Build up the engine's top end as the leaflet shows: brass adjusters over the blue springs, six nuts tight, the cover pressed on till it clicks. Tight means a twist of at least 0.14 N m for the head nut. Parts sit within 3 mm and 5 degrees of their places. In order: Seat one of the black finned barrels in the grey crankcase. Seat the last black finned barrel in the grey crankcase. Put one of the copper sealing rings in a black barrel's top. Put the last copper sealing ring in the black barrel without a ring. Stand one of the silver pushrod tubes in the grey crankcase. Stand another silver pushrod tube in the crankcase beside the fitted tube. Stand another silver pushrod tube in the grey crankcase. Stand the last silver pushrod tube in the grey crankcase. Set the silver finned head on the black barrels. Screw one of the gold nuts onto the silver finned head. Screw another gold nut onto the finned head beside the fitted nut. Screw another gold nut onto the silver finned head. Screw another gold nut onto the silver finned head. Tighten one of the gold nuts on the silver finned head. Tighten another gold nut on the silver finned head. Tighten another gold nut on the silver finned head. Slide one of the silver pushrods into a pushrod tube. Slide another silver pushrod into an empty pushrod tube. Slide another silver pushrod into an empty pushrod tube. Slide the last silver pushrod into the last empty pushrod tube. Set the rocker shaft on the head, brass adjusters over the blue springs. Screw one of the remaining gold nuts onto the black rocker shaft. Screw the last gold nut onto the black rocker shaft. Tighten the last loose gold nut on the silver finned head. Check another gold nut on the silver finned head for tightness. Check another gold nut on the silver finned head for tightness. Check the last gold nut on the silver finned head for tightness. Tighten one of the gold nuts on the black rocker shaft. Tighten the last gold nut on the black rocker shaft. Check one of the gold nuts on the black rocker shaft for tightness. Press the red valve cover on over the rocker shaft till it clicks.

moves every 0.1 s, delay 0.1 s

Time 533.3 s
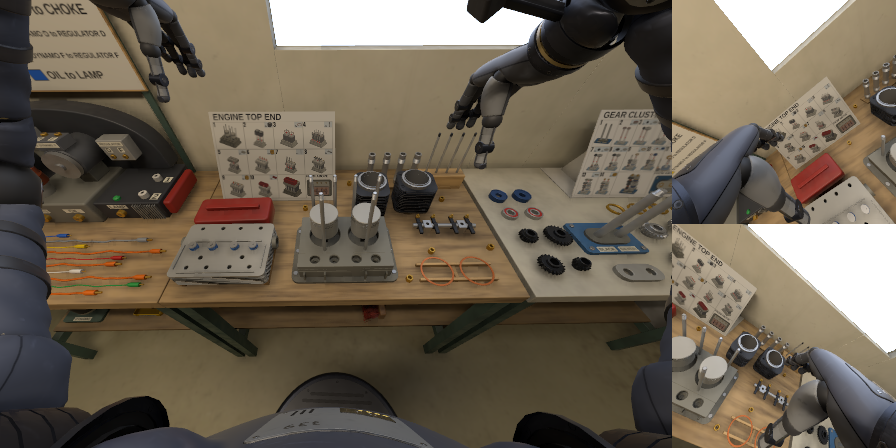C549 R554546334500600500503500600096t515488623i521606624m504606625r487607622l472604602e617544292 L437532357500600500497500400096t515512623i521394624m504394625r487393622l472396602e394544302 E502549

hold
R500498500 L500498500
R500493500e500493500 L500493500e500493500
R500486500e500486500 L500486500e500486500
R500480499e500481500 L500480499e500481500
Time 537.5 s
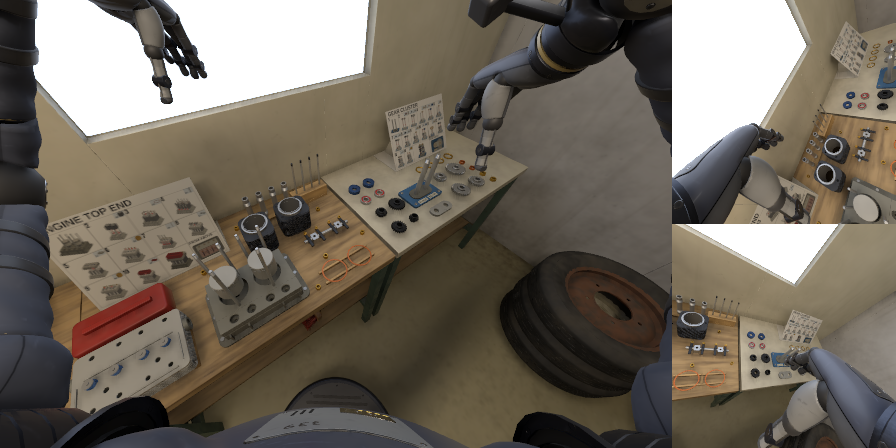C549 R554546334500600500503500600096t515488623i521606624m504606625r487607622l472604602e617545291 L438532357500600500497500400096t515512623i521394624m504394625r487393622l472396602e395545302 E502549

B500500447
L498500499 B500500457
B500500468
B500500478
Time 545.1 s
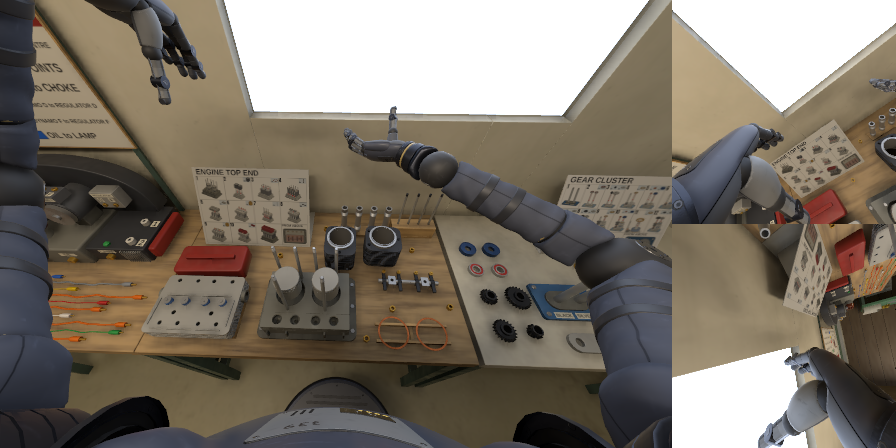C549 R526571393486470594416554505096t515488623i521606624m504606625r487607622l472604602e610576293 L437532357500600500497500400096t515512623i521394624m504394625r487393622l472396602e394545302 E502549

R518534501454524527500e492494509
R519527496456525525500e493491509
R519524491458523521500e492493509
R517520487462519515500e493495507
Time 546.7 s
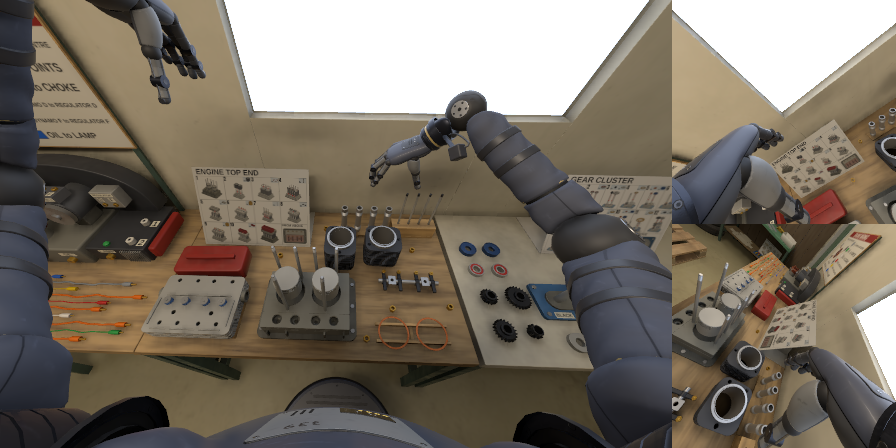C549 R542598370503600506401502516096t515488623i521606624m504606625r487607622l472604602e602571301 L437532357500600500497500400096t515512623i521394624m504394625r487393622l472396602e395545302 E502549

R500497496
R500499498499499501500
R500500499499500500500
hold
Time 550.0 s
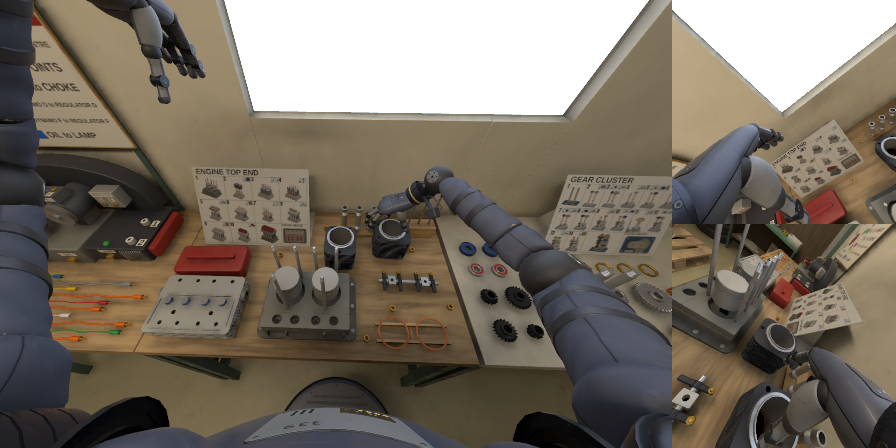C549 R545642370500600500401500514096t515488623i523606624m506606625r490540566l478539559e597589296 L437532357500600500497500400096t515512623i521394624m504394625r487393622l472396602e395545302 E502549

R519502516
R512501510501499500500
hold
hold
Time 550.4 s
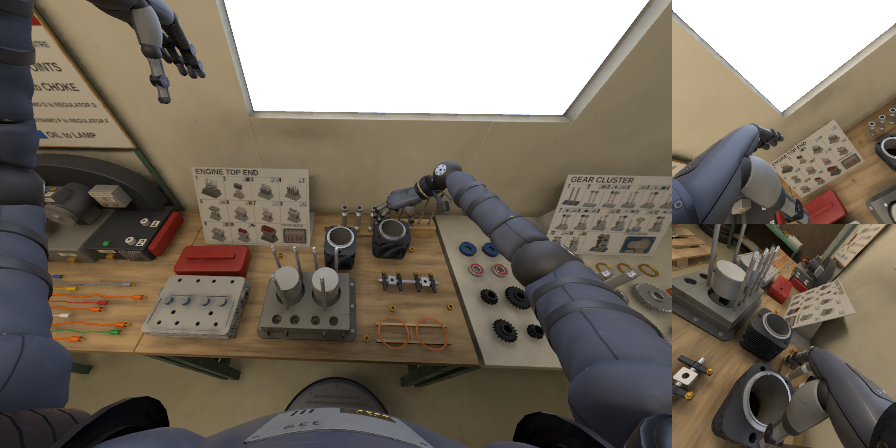C549 R551643375499600500401499512096t515488623i523606624m506606625r490540566l478539559e594587299 L437532357500600500497500400096t515512623i521394624m504394625r487393622l472396602e395545302 E502549

hold
hold
hold
R500507500
R501514500
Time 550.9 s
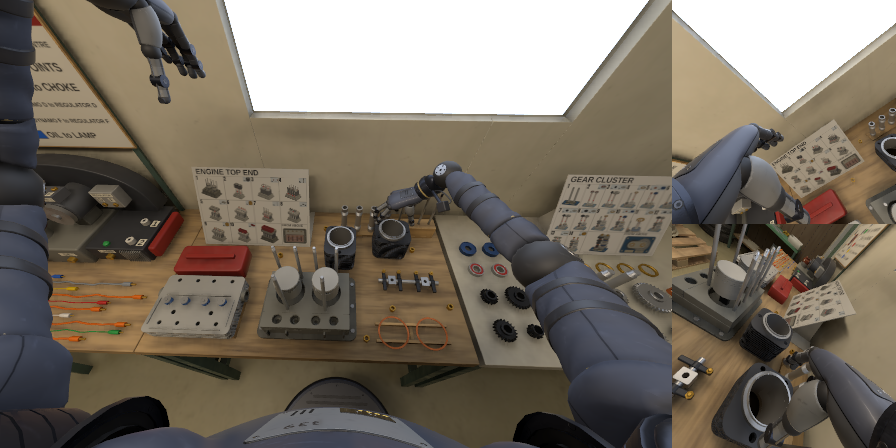C549 R551642375499600501401499512096t515488623i523606624m506606625r490540566l478539559e594587299 L437532357500600500497500400096t515512623i521394624m504394625r487393622l472396602e395545302 E502549

R501515500
R501513500
R500512500
R500512500
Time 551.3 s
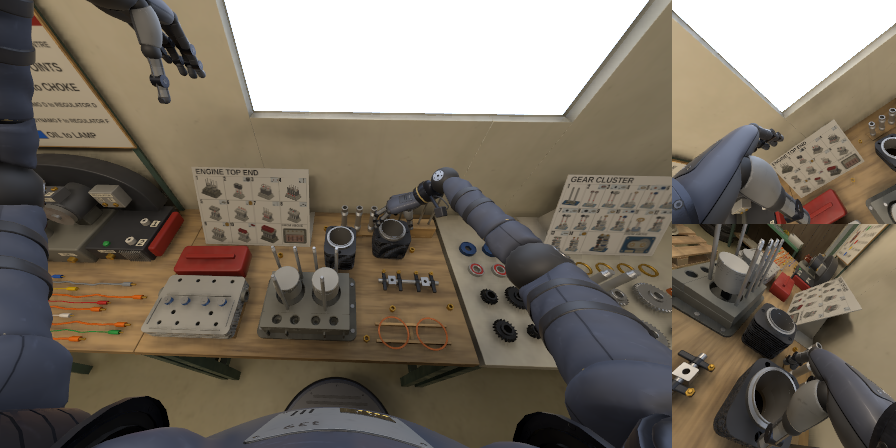C549 R551648375499600500401499512096t515488623i523606624m506606625r490540566l478539559e592589300 L437532357500600500497500400096t515512623i521394624m504394625r487393622l472396602e395545302 E502549

R500507500
hold
R500500500
Rt500505501i500492501m500495500
hold
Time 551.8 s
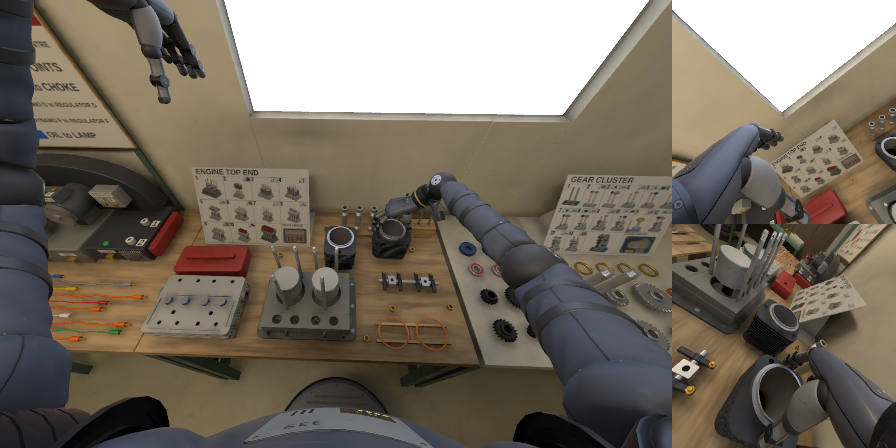C549 R551652375499600501401499512096t515488623i523606624m506606625r490540566l478539559e590590300 L437532357500600500497500400096t515512623i521394624m504394625r487393622l472396602e395545302 E502549

Rt500505501i501493500m500495500
Rt500506500i501500500m501500500
Rt500509502i500496501m500496501
Rt500527502i499485502m500487500r500500497l501500498
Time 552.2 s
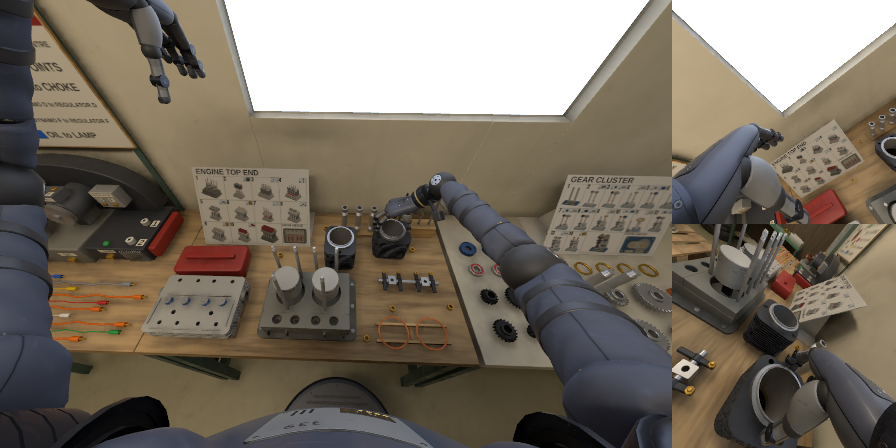C549 R551652375499600501401499512092t515493624i524599625m506602625r490540566l478539559e590590300 L437532357500600500497500400096t515512623i521394624m504394625r487393622l472396602e395545302 E502549

Rt502544498i498475501m500477499
Rt502551496i498471501m500478499r500500497l501501497
Rt503551494i498470500m500477498r500500497
Rr500500497l501500498
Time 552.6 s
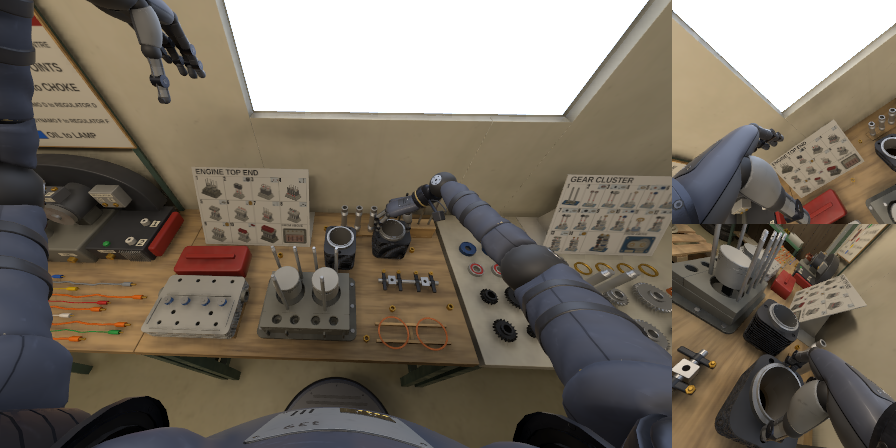C549 R551652375499600501401499512086t515497625i524598625m506598625r490540563l479540557e590590300 L437532357500600500497500400096t515512623i521394624m504394625r487393622l472396602e394545302 E502549

Rr500500497l500500498
Rr500500497l500500498
hold
R499500500499502500500r500501497l500501498
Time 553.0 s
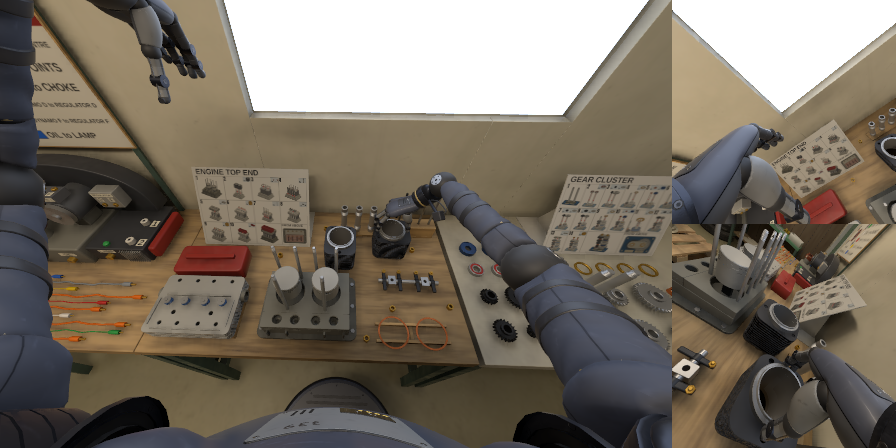C549 R551652375499600501401499512085t515497625i524598625m506598625r490540560l479540554e590590300 L437532357500600500497500400096t515512623i521394624m504394625r487393622l472396602e394545302 E502549

R499500499499506500500
R498500498500511500500
R497500498500515499500t506551494r500501499l500501498
R497500497500518499500
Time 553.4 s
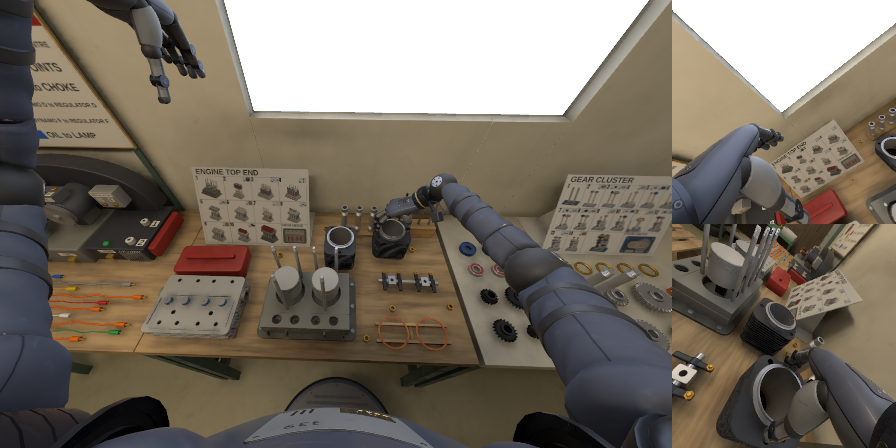C549 R551652375499600500402499521085t511497624i525597625m507598625r490541557l478541552e593591298 L437532357500600500497500400096t515512623i521394624m504394625r487393622l472396602e394545302 E502549

R497500497500520500500t510551495r500502499e518503486
R497500497500520500500
R496500497500519499500t512551495i496471500
R496500497500519499500
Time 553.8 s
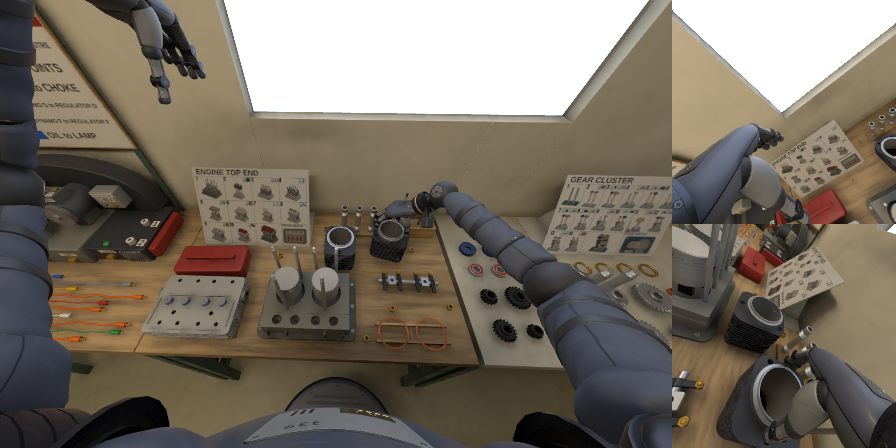C549 R550652374499600500411499546085t511497624i525597625m507598625r490543556l478542551e600593292 L437532357500600500497500400096t515512623i521394624m504394625r487393622l472396602e394545302 E502549

R496500497500520500500
R496500497500520500500
R496500497499520500500
R496500497499520500500t510552494i496471500m499478499
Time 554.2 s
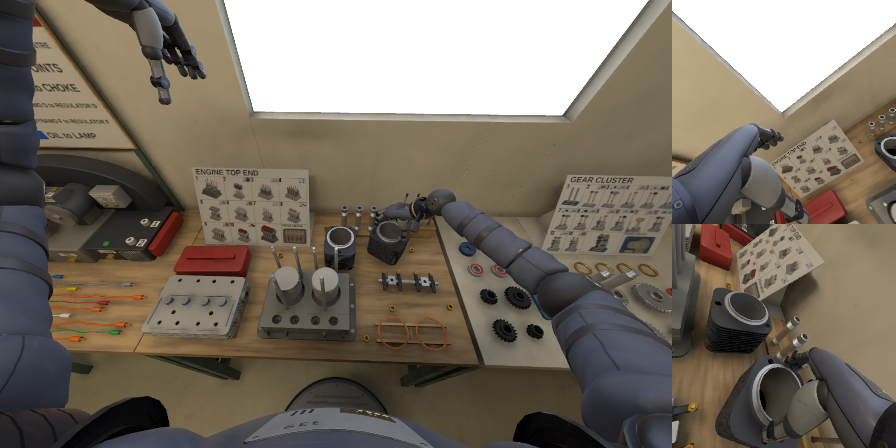C549 R549652372500600501427499568085t514496625i524597625m506597625r490543556l478542550e604594287 L437532357500600500497500400096t515512623i521394624m504394625r487393622l472396602e394545302 E502549

R496501497500519500500
R497501497500519499500
R497500497500520499500
R496501497500520500500e497506498
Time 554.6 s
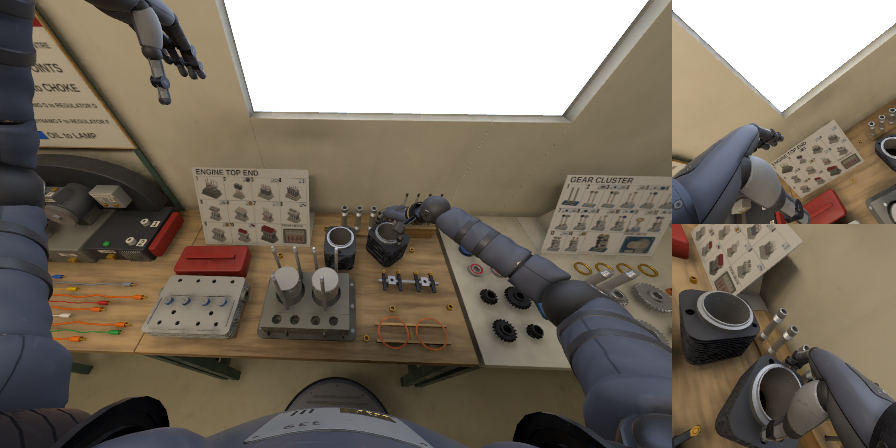C549 R548652371500600501448499586085t515496625i523597625m505597625r490543556l478542550e605596285 L437532357500600500497500400096t515512623i521394624m504394625r487393622l472396602e394545302 E502549

R496501497499520500500
R497500497499520500500
R496501498500520499500
R496500498500520499500
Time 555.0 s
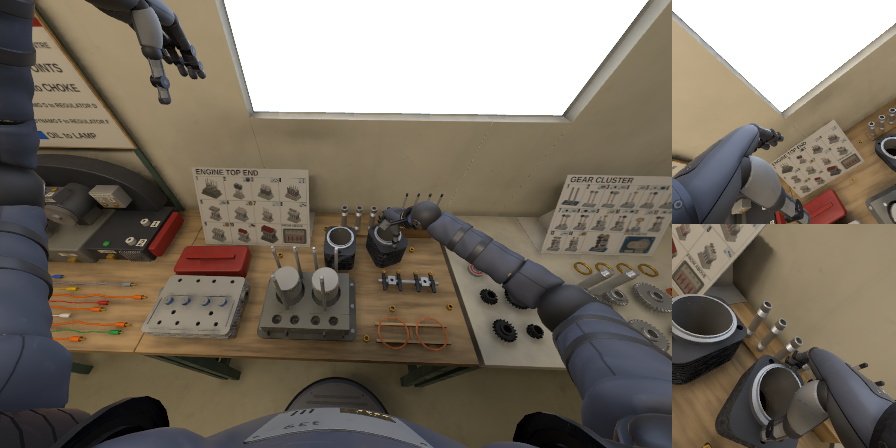C549 R547652370499600501474499597085t516497625i523597625m505597625r490543556l478542550e604599284 L437532357500600500497500400096t515512623i521394624m504394625r487393622l472396602e394545302 E502549

R497500497499520500500
R497500498499518500500
R497500498500514500500
R498500499500510500500
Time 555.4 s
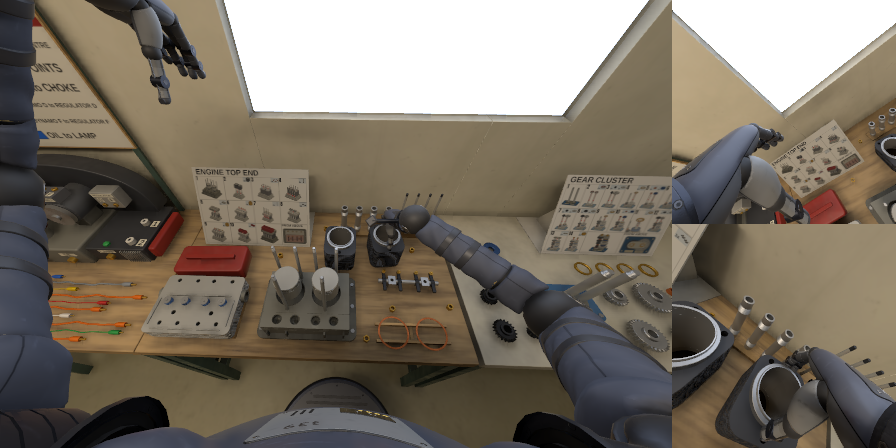C549 R546652369500600501501499600085t516497625i523597625m505597625r490543556l478542550e600603283 L437532357500600500497500400096t515512623i521394624m504394625r487393622l472396602e394545302 E502549

Rt506551494
hold
hold
Rt502526501i499485501m500489500
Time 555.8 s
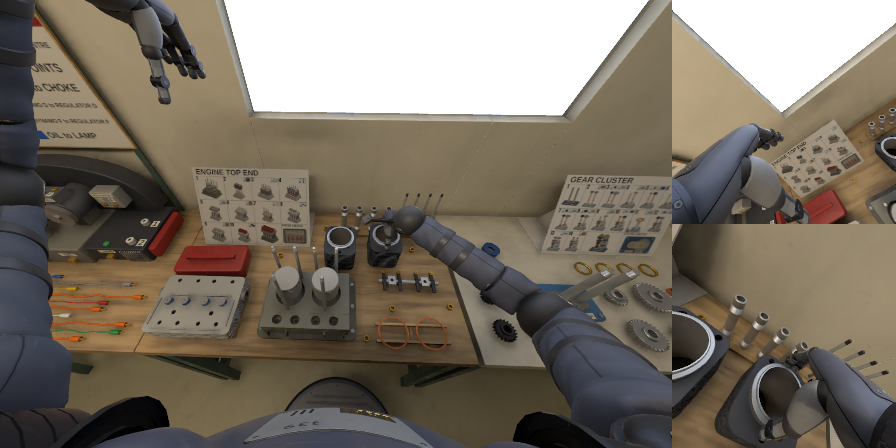C549 R545652368500600501509499600086t517496625i523597625m505597626r490543556l478542550e598604283 L437532357500600500497500400096t515512623i521394624m504394625r487393622l472396602e394545302 E502549

Rt501500500i500500501m500499500
Rt500499500i500501500m500501500
Rt501498500i500502500m500503500
Rt501498500i500503500m500504500
Rt500496499i500506499m500508500r500499502l500499501
Rt499496499m501506500r500497503l501498505
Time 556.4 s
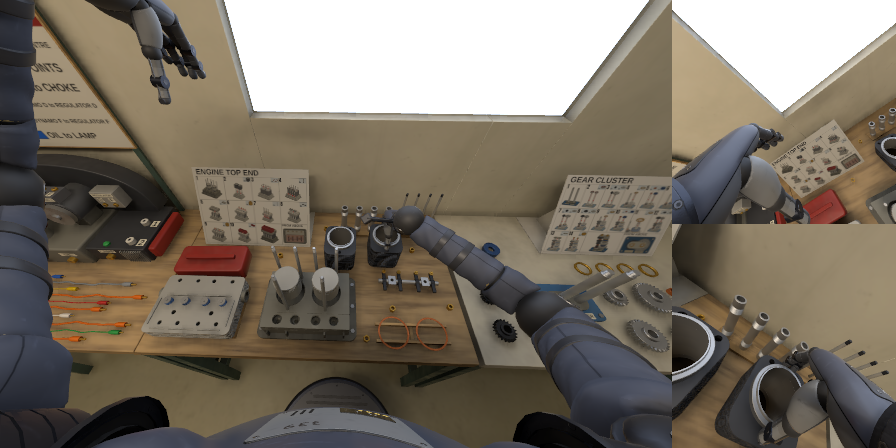C549 R545652369500600501509499600093t517492624i523601625m505600626r490543556l478542550e598604283 L437532357500600500497500400096t515512623i521394624m504394625r487393622l472396602e394545302 E502549

Rt498497499i501503499r500498506l500499504
Rr500499504l501498504
Rt499499500l501499504
Rr500500502l501499504
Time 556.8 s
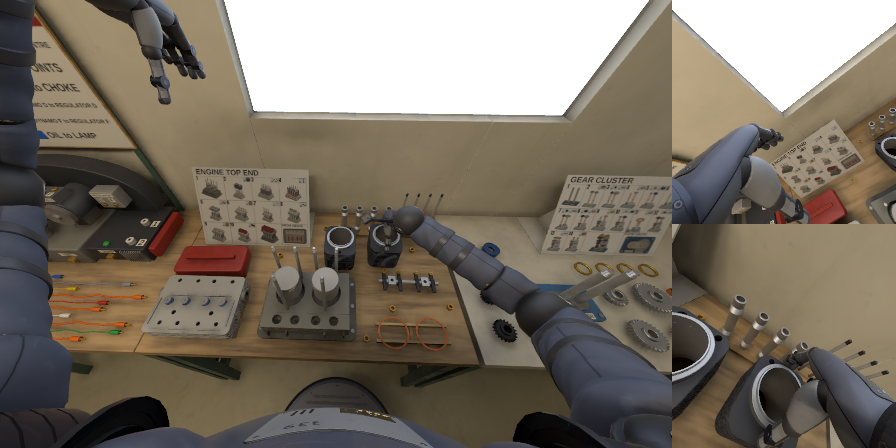C549 R545652369500600501509499600096t516489623i523606624m506606626r490540561l478540555e598604283 L437532357500600500497500400096t515512623i521394624m504394625r487393622l472396602e394545302 E502549

hold
Rr500500502
Rr500500502
Rr500500502
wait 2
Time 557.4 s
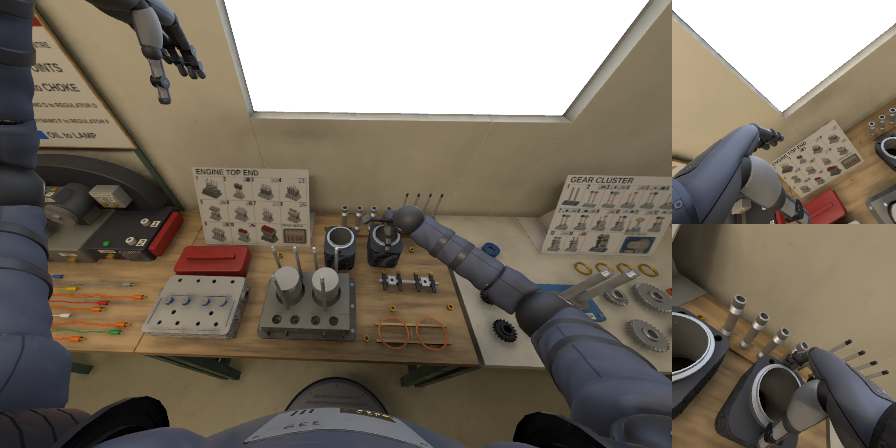C549 R545652369500600501509499600096t515488623i524606624m506606626r490540565l479539559e598604284 L437532357500600500497500400096t515512623i521394624m504394625r487393622l472396602e394545302 E502549

hold
R500499499
R500496499
R500492500
R500487500
R500485500
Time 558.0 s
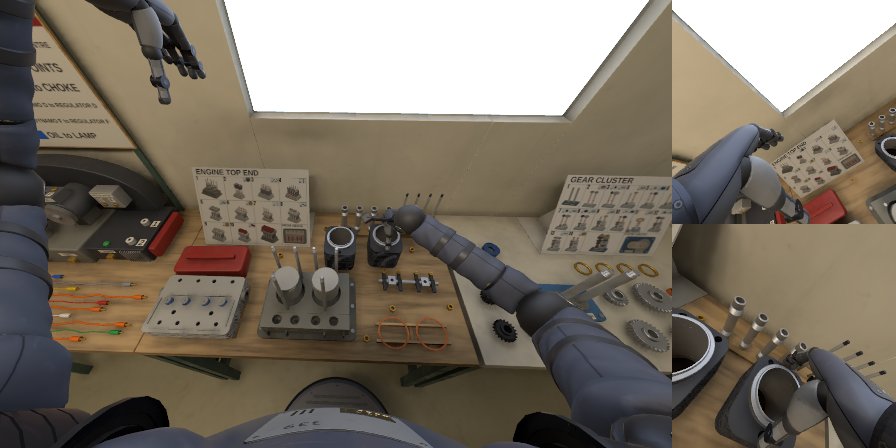C549 R545650368500600501509499600096t515488623i524606624m506606626r490540565l479539559e598604284 L437532357500600500497500400096t515512623i521394624m504394625r487393622l472396602e394545302 E502549

R500486500
R500490500
hold
hold
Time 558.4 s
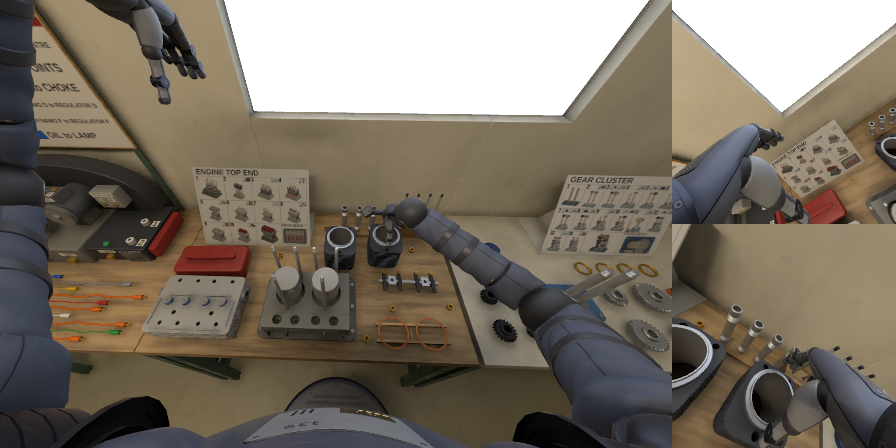C549 R545645368500600501509499600096t515488623i524606624m506606626r490540565l479539559e599602285 L437532357500600500497500400096t515512623i521394624m504394625r487393622l472396602e394545302 E502549

R500500500
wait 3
Li501500500r500508501l500501501
Li502500500m501500500r500538496l502520507
Lm502500500r502562471l505552498
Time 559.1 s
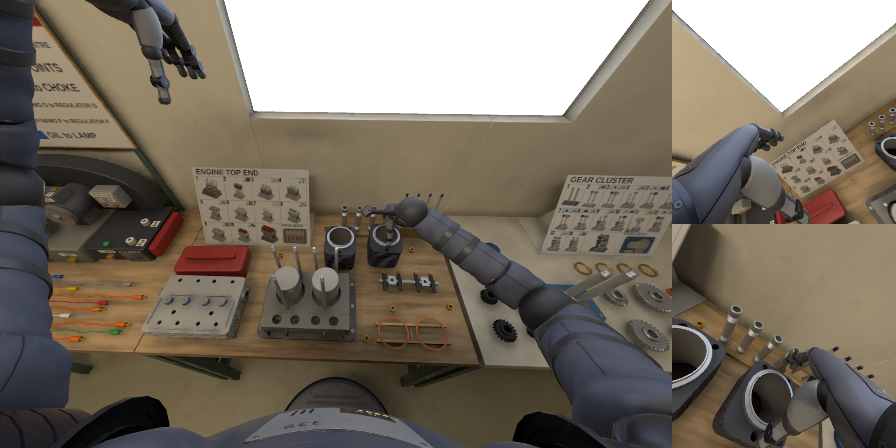C549 R545644368500600501509499600096t515488623i524606624m506606626r490540565l479539559e599602285 L437532357500600500497500400096t515512623i522395624m504394625r487400622l472397603e394545302 E502549

Li502500500r503551451l507561471
Lr503523453l505538452
Ll502511465
Ll500499484
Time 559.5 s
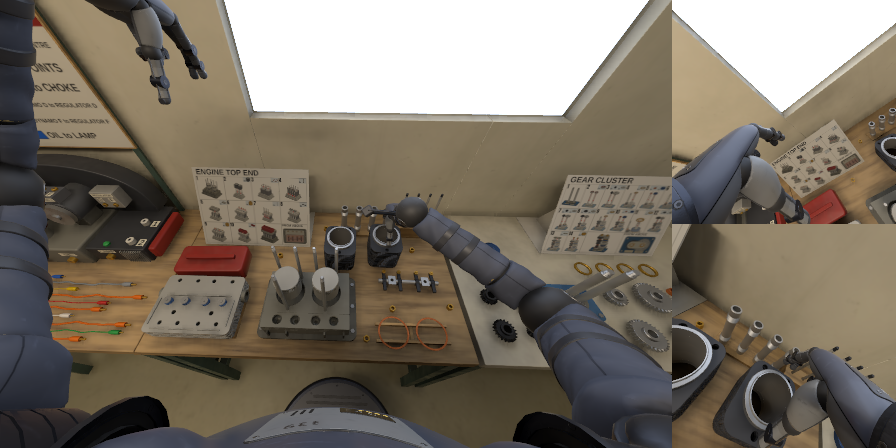C549 R545644368500600501509499600096t515488623i524606624m506606626r490540565l479539559e599602285 L437532357500600500497500400096t515512623i524395624m506394625r490460571l479462568e394545302 E502549

Lr500500498
R500494500 L504507500501503499500t500498501i500503501m500501500r500500499l500500497e496504497
R500485500500499499500e503493505 L511521501502509498500t500491503i499506502m500505501r500500498l500500498e487510490
R497482500501495499500t500503501i500496502m501499500 L516532502503514498500t500496501i500504501m500505500r500500499l500500499e481512484
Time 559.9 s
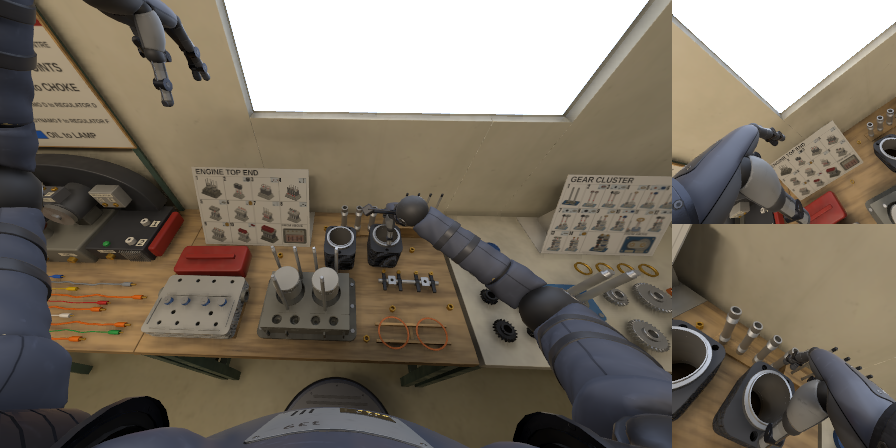C549 R545642368500600501509499600096t515488623i524606624m506606626r490540565l479539559e599602285 L438534357501600501493501400096t515511623i524396625m506395625r490460566l478461560e394545301 E502549

R493487499502489499500t500510503i500492503m501495501r500500499l500501499 L518535502504516497500t500495501m500501500e480514483
R491494498502485500500t500505501i500495501m500495500r500500501l500500501 L518536502504516496500t500485502i500506501m500505500r500500499l501499499e484519485
R490497498502484500500i500498500l500500501 L519536502504515496500t500497501i500502500m500501500r500500501l501500500e490523489
R491500497502484499500t499502499i500498499m500497499 L519537503503515497500t500490501i499505501m500507500r500500499l500500499
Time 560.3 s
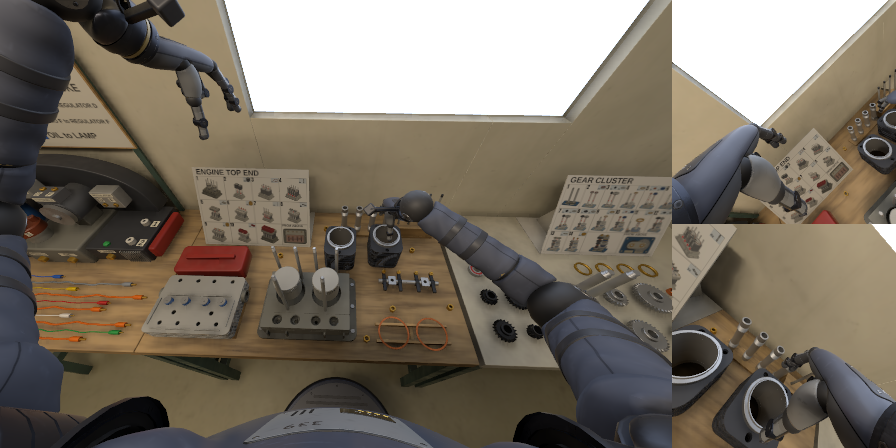C549 R542638368501600503492497600090t516495625i524599626m506601626r490540566l479539559e602599286 L446549358506600506471507405081t515498627i524403626m506400626r490460565l479461559e387551295 E502549

R491498499503484499500t499502500i500499500m500501500 L520535504504516496500t500507498i500499499m500502500r500500501l500500501
R490501498503484500500t500513502i500494501m500494500r500500498l500500499 L519536503504516496500t500505498i500501499m500504500
R490499498503484500500t500503500i500497500m500496500r499500500l500500499 L517535502504515497500t500505498m500504500
R491499498503484499500t500502499m500496499l501500500 L518535502504515497500t500497499i500503499
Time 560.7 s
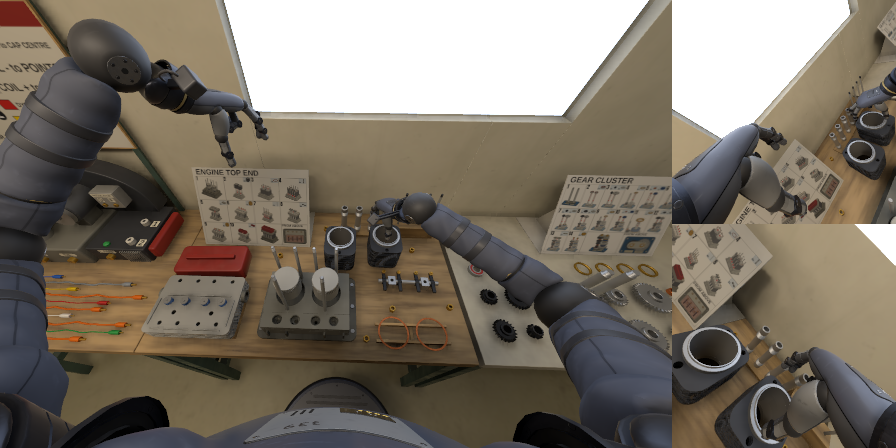C549 R538638367501600508469493595079t515502626i524595626m506597626r490540565l479539559e604598285 L455565359512599509450514415082t515502625i523404626m506404626r490460566l479461559e385563292 E502549

R491499498502484499500t500499499i500499499m500495500r500500501l500500501 L519536503504515496500i500504500m500504500
R491500498502484500500t500503499i500497499m500495500 L519536503504516496500t500496500i500505500m501505500
R491500499503484500500t500504500i500496500m500495500 L518536503504516497500t500495500i500506500
R490500499503484499500t500505500i500495500m500495500 L518535503503515497500t500495500i500505500m500505500
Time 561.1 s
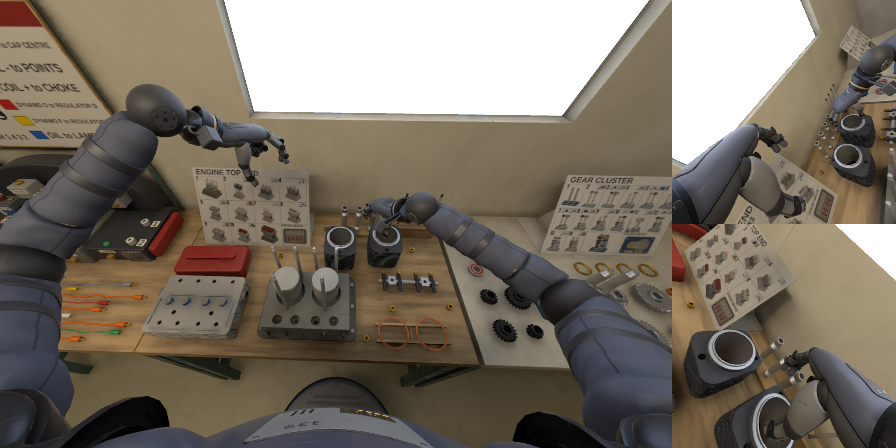C549 R534638367500599512447490584073t515503624i523592625m506592625r490540566l478539560e605596286 L463581361519597511432521430072t515498624i523410625m506410626r490460566l479461560e385573289 E502549

R490499498502484499500t500505500i500494500m500495500 L518535503503515497500t500496500i500505500m500505500
R491499498502484500500t500505500i500495500m500495500 L518536503504515497500t500496500i500505500m500505500
R491499498503485500500t500504500i500495500m500495500 L519536503504515497500t500496500i500505500m500505500
R491499498503485500500t500504500i500495500m500495500 L519535504504515497500t500496500i500505500m500505500
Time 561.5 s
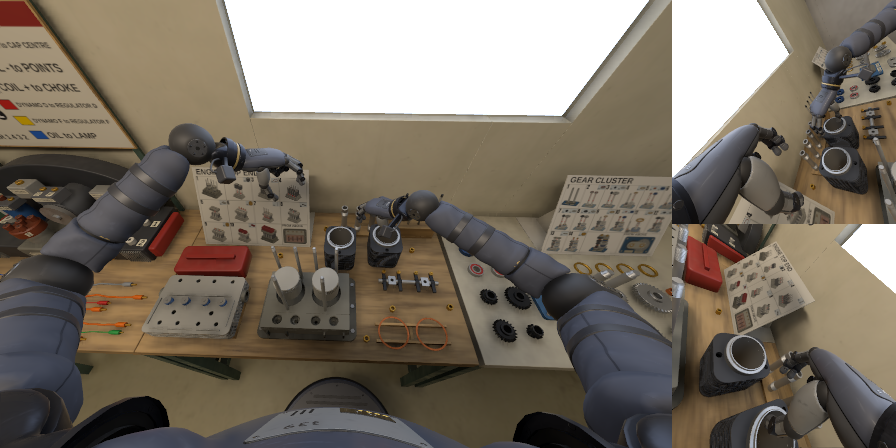C549 R530638366498599515428488568061t515509624i523585625m506585625r490540566l478539560e605594287 L471596362526596511419528448060t515492624i523417625m506416626r490460566l479461560e389582289 E502549

R491500498502484499500t500504500i500495500m500495500 L518535504504516496500t500496500i500505500m500505500
R491500499502484499500t500504500i500495500m500495500 L518536503504516496500t500496500i500505500m500506500
R490499499503484500500t500504500i500495500m500495500 L518536503504515497500t500496500i500505500e519517506
R490500498503484500500t500504500i500495500m500495500 L518535503504515497500t500490500i500505500m500506500e522515508
